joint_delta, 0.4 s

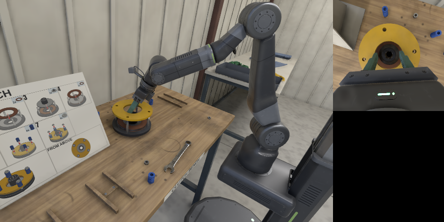R joints -33 32 87 -7 36 -165, 587 246 104, 39 16 -91, 39 -92 0, 61. Torso joints 411. Base. Camera 71 816 536, 45 -75 -49, -81 -57 13

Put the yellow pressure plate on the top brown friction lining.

R500508513499475504506 B500500500
